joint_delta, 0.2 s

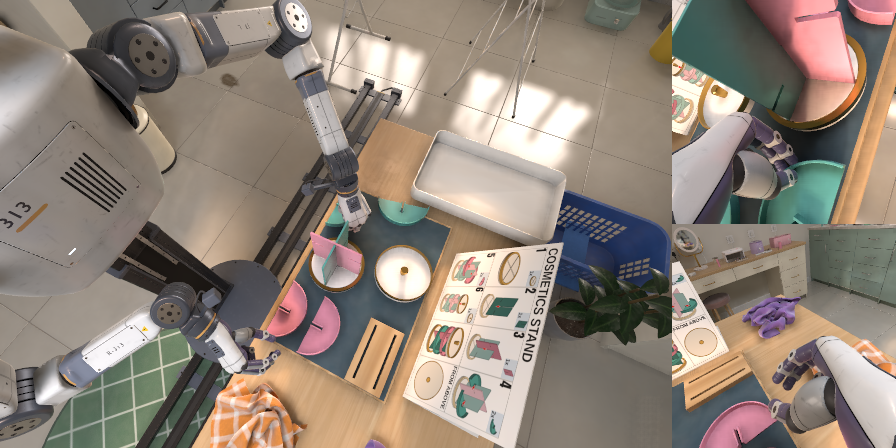R joints -8 21 -55 122 -45 -76 127, 388 -49 163, 55 45 -71, 63 -77 -1, 17, tips 15 31 124, 24 63 125, 6 63 125, -10 40 66, -21 39 59. L joints 26 69 -72 99 55 -27 2, 386 351 39, -14 14 -98, -78 60 20, 1, tips 15 -38 125, 24 -55 126, 6 -53 126, -10 -40 66, -21 -39 60. Torso joints 876. Camera 550 -33 922, -20 37 -91, 90 44 -1

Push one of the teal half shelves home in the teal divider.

Rt500499500i500500500r500500500l500500500 L477516528544409479590499t501486495i499504498m500502497r500500497l501500497
